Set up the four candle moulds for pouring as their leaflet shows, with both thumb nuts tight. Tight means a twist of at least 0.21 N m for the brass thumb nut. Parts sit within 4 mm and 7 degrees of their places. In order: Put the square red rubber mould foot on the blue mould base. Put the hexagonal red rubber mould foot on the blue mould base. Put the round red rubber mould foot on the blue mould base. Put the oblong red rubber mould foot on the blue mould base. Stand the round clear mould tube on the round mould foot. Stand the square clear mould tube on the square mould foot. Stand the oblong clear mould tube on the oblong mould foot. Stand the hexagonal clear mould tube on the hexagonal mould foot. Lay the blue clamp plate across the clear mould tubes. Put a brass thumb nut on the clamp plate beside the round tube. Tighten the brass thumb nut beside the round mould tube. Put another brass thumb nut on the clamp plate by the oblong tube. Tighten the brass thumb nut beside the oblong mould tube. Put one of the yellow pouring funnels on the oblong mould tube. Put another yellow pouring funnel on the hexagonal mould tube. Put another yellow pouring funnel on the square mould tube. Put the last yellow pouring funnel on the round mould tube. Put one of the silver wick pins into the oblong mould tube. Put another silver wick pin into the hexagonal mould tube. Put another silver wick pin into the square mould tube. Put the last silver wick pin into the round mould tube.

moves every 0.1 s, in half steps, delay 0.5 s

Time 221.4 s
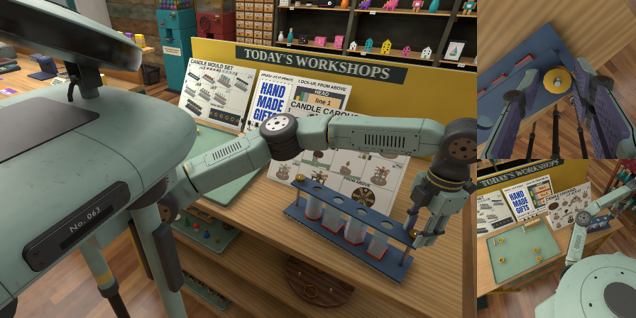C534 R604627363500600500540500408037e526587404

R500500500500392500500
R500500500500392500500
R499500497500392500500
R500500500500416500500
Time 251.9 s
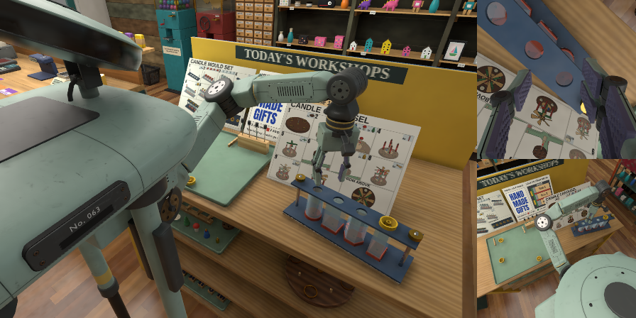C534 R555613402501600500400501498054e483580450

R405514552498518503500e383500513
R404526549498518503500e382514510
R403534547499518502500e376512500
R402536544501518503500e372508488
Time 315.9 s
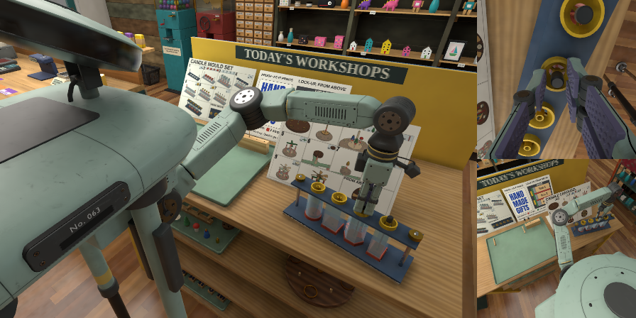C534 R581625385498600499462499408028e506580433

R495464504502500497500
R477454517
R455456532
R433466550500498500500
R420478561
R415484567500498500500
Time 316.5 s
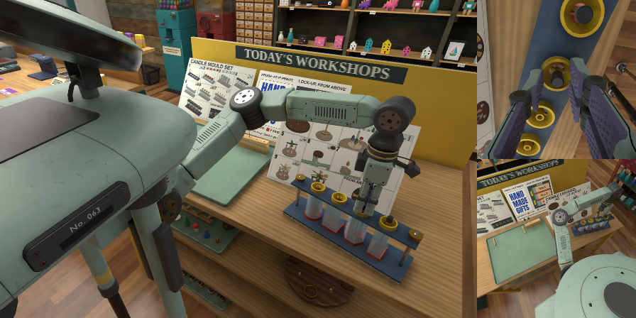C534 R580622385499600499462499408028e505578432

R416486565
R416488568501498503500
R418488573
R420488577499498502500
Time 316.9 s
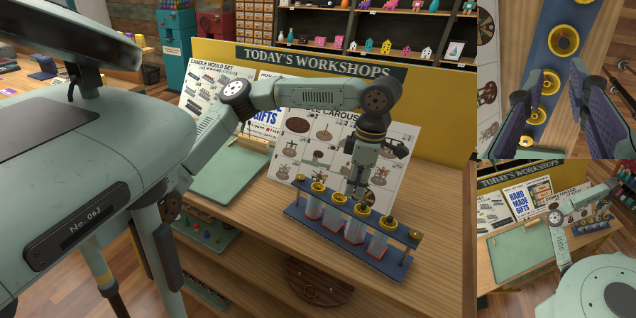C534 R570614393501600500463500407028e492575441

R422490578499496502500
R425492582
R430492585
R434494589499498502500
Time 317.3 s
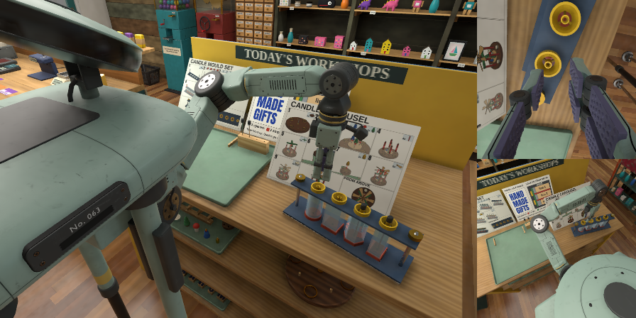C534 R552611407501600500464501407028e473574452

R439496592e433530518
R445498595501498503500e430514507
R449500600502498501500e429496495
R452502602502496501500e440500496
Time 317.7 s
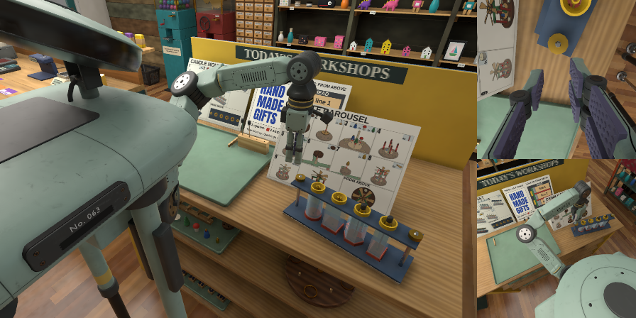C534 R535609424501600500465500406028e454578458

R458504605e454510500
R465506604e461494492
R469506604502498501500e471490491
R473506606e485502498
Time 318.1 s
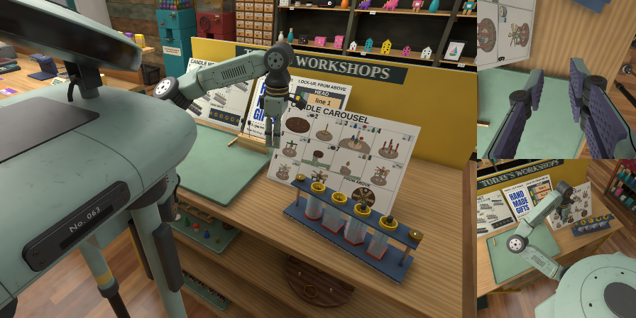C534 R523608444500600500467500406028e439581459

R477508606500498500500
R481510608500498500500
R482510607503498499500
R486510600
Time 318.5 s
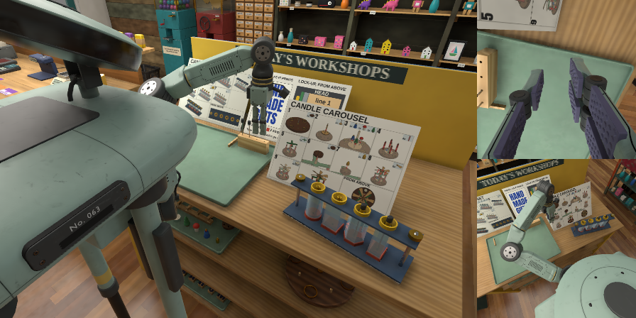C534 R514609466500600499468500405028e430581458

R489512594502498501500
R493518578502498501500
R495524559
R497524535
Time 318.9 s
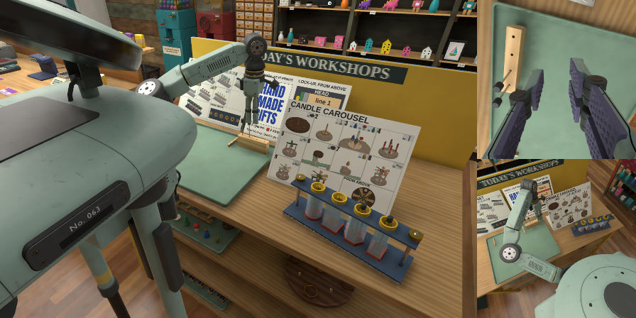C534 R509611488500600499470499405028e431584460

R499522518
R502514505
hold
hold
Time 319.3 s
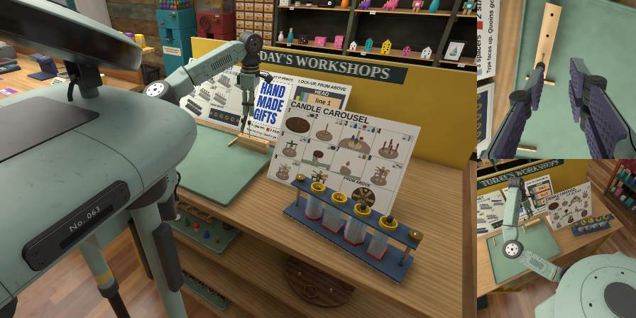C534 R507614506500600499471499404028e436586461

hold
R502512501
R501524498
R501534498500498500500
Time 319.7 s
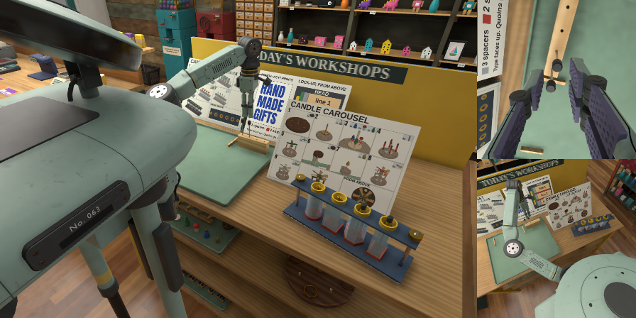C534 R506617510500600500471500404028e436587462

R500534500
R500528500
R500520500
R500512500
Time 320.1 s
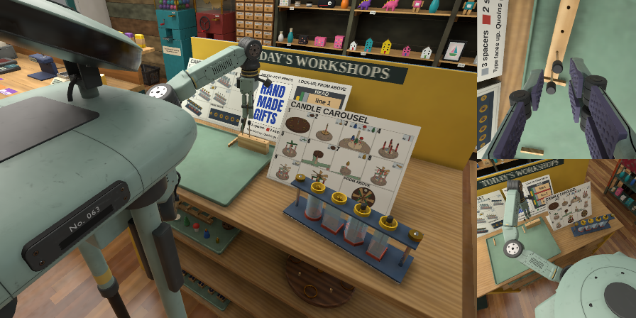C534 R506620510500600500471500404028e436589462

R500508500e495494497
hold
R500500500
hold
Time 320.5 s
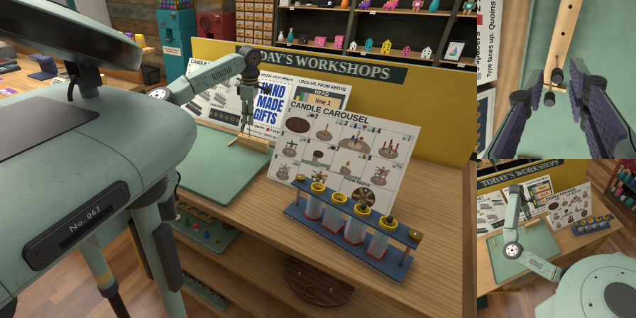C534 R506626510500600500472500404028e434592463

hold
R500500500500500500472
hold
hold
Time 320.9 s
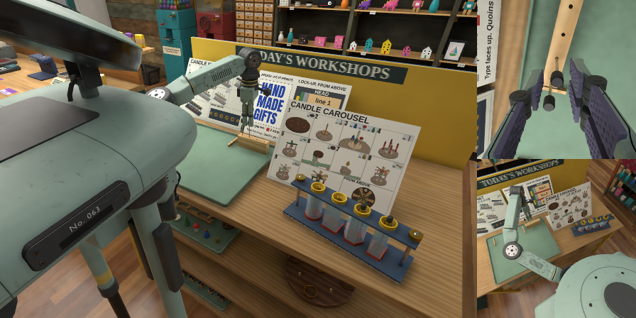C534 R506627510500600500472500404028e433591463

hold
hold
hold
hold
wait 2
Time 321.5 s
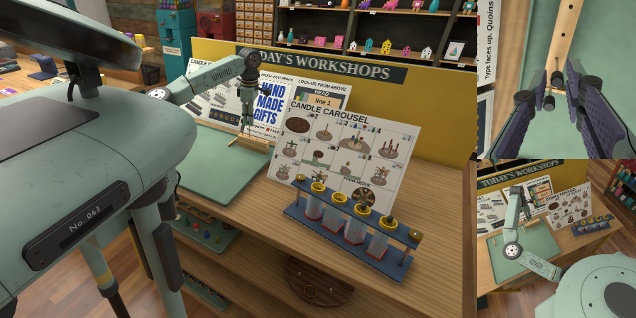C534 R506627510500600500472500404014e433591463

hold
hold
hold
R500480500
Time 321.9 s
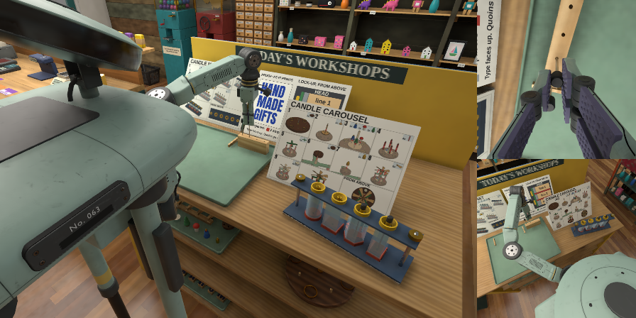C534 R506627510500600500472500404011e433591463

R500458500
R500434500
R501416498502500501500
R502402492
R505400478
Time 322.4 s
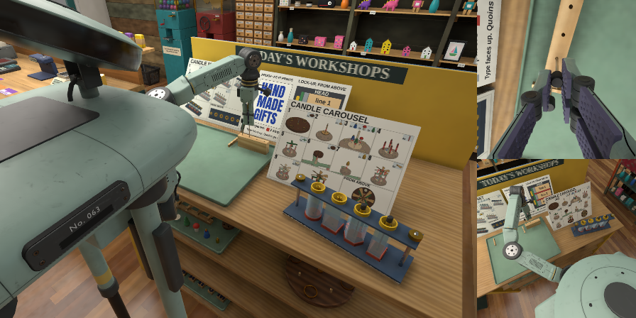C534 R506627510500600500472500404011e434590463

R516434443
R526470409500498500500
R531488391
R531488391
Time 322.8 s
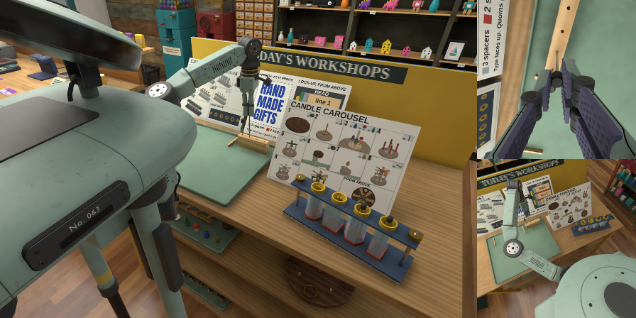C534 R506612510500600500472500404011e439582460

R535488389497498501500
R535490391
R541490390
R543490394498498499500
